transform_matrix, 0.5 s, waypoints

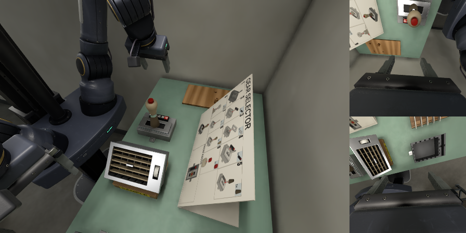R 380 -220 284, 0 0 -100, 0 -100 0, 110. L 354 218 299, -7 41 -91, -98 -18 0, 70. Base. Camera 632 -181 592, -31 58 -75, 89 45 -2
right matrix: 1.000 0.000 -0.002 0.380 0.000 -1.000 0.000 -0.220 -0.002 0.000 -1.000 0.284; gripper: 0.110
left matrix: 0.160 -0.984 -0.072 0.354 -0.896 -0.176 0.407 0.218 -0.413 0.000 -0.911 0.299; gripper: 0.070
base: 0.000 0.000 0.000

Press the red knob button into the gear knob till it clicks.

done
